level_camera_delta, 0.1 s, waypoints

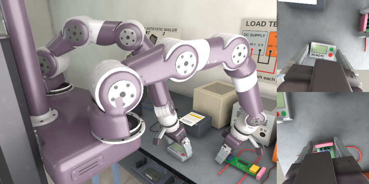R 319 561 675, -22 94 26, 75 -1 66, 74. L 144 542 713, 31 92 22, 57 0 -82, 94. Base. Camera 579, -2 38 93, 100 5 0

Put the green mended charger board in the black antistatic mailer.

R500500500500501501500 L500502500499499499500 B500500500
